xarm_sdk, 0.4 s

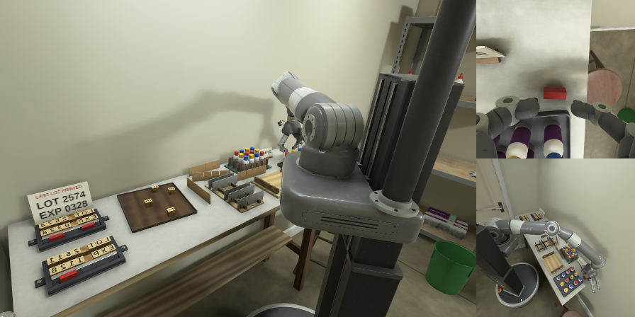R 120 -755 45, -4 -4 -100, -71 -70 6, 39, tips 0 -33 158, 30 124 157, 0 30 160, -30 125 157. Base. Camera 186 667 571, 15 -91 -39, -98 -18 6
arm.set_servo_cartesian([119.7, -754.8, 44.7, 176.7, 0.2, -45.3])
arm.set_gripper_position(218)
arm.move_thumb(0.0, -32.5, 157.7)
arm.move_index(30.3, 124.5, 157.2)
arm.move_middle(0.0, 29.8, 160.2)
arm.move_ring(-30.3, 124.7, 156.8)
base.move(0.0, 0.0, 0.0)

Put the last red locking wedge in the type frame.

arm.set_servo_cartesian([120.1, -754.7, 34.1, 176.7, 0.2, -46.4])
arm.set_gripper_position(217)
arm.move_thumb(0.0, -32.4, 157.8)
arm.move_index(30.3, 124.7, 157.2)
arm.move_middle(0.0, 29.9, 160.1)
base.move(-0.2, 0.0, 0.0)
